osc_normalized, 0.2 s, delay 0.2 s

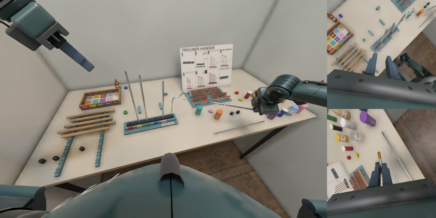R 508 -437 902, 38 -31 -87, -91 5 -41, 7. L 385 224 1166, 33 -28 -90, -64 -77 0, 24. Base. Head 3 46. Camera 110 4 1288, 70 3 -72, 5 -100 0

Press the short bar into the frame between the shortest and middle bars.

[-0.052, 0.285, 0.023, 0.148, -0.132, -0.110, 0.99, 0.000, 0.000, 0.000, 0.000, 0.000, 0.000, 0.57, 0.000, 0.000, 0.000, 0.000, 0.000]
